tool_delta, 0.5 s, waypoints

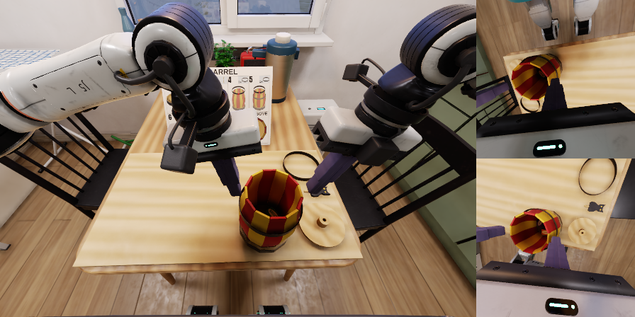R 156 313 200, -20 98 0, 98 20 3, 0. L -6 312 194, 20 98 1, -98 20 -3, 0. Base. Head 0 49. Camera 538, 0 75 66, 100 0 0

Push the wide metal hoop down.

R499508551500500500500 L501510549500500500500 B500500500 E499500
